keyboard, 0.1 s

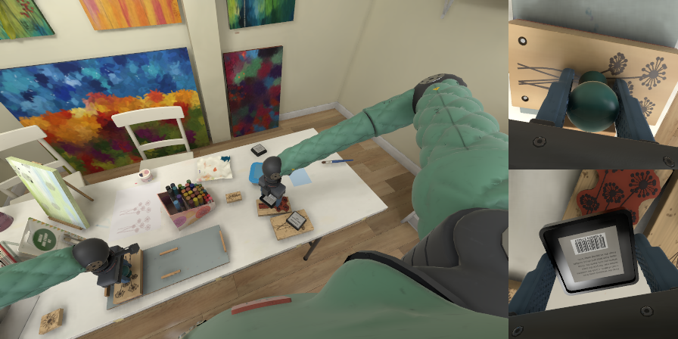R 76 753 476, 1 100 0, 73 -1 -68, 75. L -461 778 175, 0 100 0, 30 0 -95, 38. Base. Camera 834, 0 76 65, 100 0 0

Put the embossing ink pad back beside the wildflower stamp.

R> d2 f7 x10 L> x38
